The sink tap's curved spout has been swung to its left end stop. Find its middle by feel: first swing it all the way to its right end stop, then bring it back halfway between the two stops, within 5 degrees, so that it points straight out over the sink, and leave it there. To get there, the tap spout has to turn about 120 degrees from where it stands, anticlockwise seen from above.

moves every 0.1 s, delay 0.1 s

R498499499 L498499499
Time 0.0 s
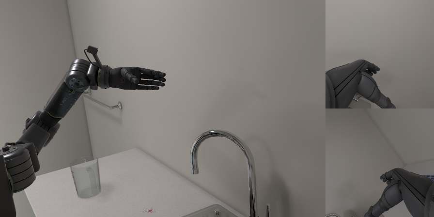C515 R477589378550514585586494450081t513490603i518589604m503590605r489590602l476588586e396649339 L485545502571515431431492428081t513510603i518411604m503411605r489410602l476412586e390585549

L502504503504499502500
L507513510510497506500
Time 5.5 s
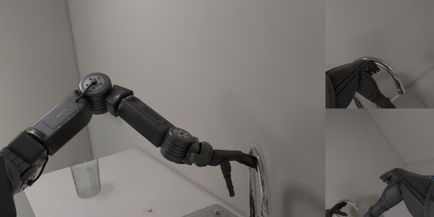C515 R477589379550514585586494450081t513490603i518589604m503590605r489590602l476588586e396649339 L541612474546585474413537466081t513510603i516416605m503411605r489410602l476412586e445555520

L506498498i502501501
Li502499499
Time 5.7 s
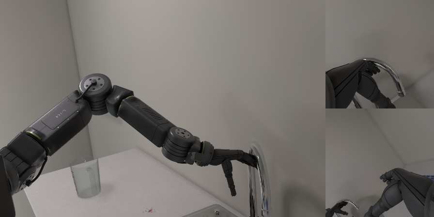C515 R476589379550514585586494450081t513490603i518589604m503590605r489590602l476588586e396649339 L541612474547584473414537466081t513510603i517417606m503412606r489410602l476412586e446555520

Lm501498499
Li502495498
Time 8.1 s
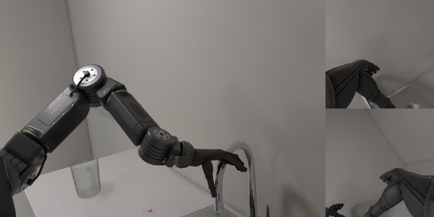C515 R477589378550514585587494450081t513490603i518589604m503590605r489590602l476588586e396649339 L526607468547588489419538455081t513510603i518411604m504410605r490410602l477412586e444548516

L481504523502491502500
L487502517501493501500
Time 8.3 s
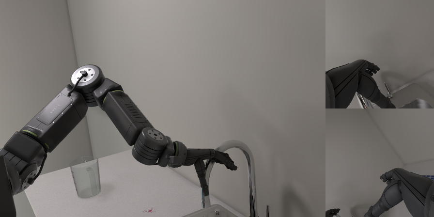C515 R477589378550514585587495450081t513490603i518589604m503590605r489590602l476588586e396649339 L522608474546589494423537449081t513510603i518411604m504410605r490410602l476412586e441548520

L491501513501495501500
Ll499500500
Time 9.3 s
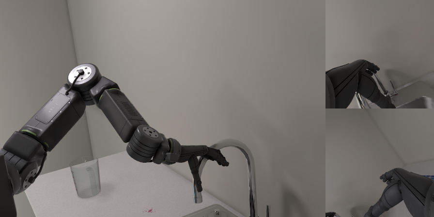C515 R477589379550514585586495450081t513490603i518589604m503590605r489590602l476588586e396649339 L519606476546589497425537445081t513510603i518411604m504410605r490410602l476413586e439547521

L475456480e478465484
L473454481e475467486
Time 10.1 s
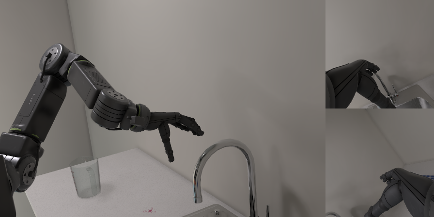C515 R477589378550514585586495450081t513490603i518589604m503590605r489590602l476588586e396649339 L503579465546589497425537445081t513510603i518411604m504410605r490410602l477415587e425531515

L498498499
hold
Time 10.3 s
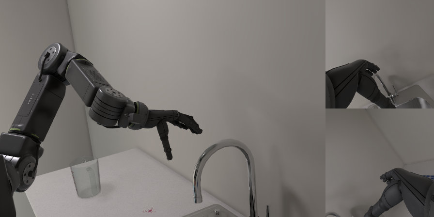C515 R477589378550514585586495450081t513490603i518589604m503590605r489590602l476588586e396649339 L503579465546589497425537445081t513510603i518411604m504410605r490410602l477415587e424531515

hold
hold
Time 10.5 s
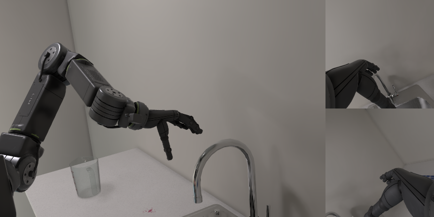C515 R477589378550514585586495450081t513490603i518589604m503590605r489590602l476588586e396649339 L503579465546589497425537445081t513510603i518411604m504410605r490410602l477415587e425530515

hold
hold
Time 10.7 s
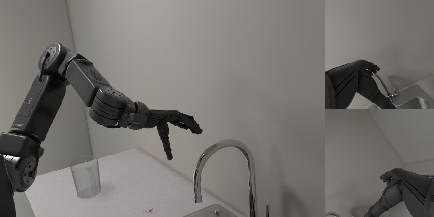C515 R477589378550514585586495450081t513490603i518589604m503590605r489590602l476588586e396649339 L503579465546589497425537445081t513510603i518411604m504410605r490410602l477415587e425530515

hold
hold
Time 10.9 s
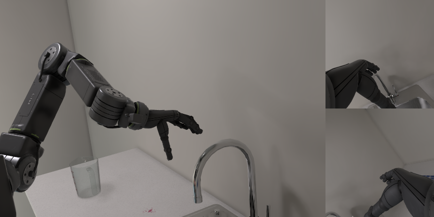C515 R477589378550514585586495450081t513490603i518589604m503590605r489590602l476588586e396649339 L503579465546589497425537445081t513510603i518411604m504410605r490410602l477415587e425530515

done
